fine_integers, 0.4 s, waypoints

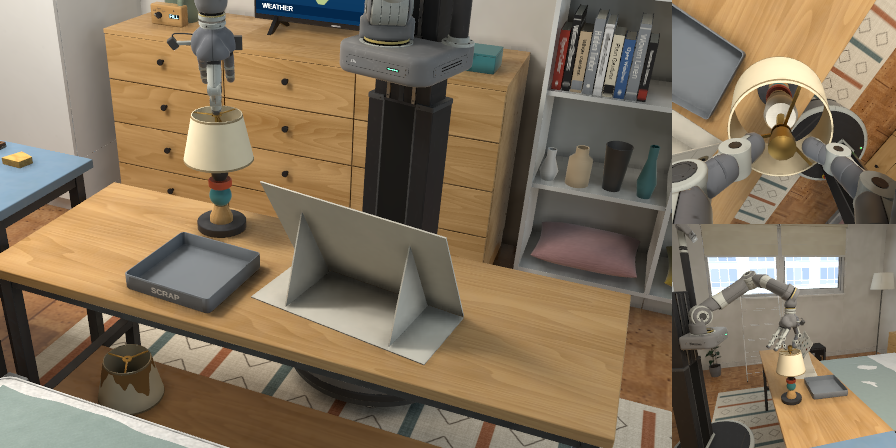R 576 -126 340, -4 -2 -100, -75 -66 4, 36, tips 0 -31 176, 30 119 162, 0 28 178, -30 122 160. Base. Camera 1821 1106 940, -72 -51 -47, -59 81 3
57631,-12551,33958,28325,-12730,-378,3595,0,-3109,17602,3034,11930,16184,0,2817,17806,-3035,12168,15972,0,0,0

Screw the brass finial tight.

57665,-12569,34011,30908,1372,17,3596,0,-3045,17576,3034,12462,15685,0,2746,17804,-3034,12511,15639,11,1,0
